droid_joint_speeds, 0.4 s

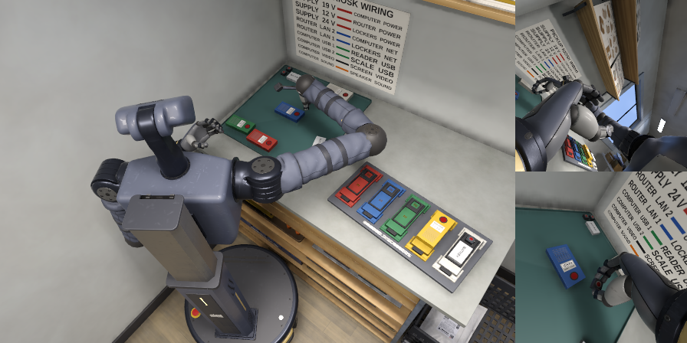R joints 79 65 -81 106 57 -64 52, 579 -322 94, 0 0 -100, 100 -8 0, 17, tips 16 30 124, 24 62 125, 6 62 125, -10 43 56, -22 42 51. L joints -7 12 -22 137 110 -45 19, 268 -23 281, -52 -77 38, -85 41 -34, 52, tips 15 -14 124, 21 -80 125, 4 -80 125, -12 -81 122, -27 -83 109. Torso joints 619. Base. Camera -494 -379 1154, 57 17 -80, 9 -99 -15

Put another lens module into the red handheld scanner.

[-0.14, 0.73, 0.06, 0.51, -0.08, -0.03, 0.32, 0.98, 0.000, 0.000, 0.000, 0.000, 0.000, 0.000, 0.000, 0.000, 0.000, 0.000, 0.000, 0.000, 0.000, 0.000, 0.000, 0.00, 0.00, 0.00, 0.00, 0.00, 0.00, 0.00, 0.46, 0.000, 0.000, 0.000, 0.000, 0.000, 0.000, 0.000, 0.000, 0.000, 0.000, 0.000, 0.000, 0.000, 0.000, 0.000, 0.000, 0.000, 0.000, 0.000]
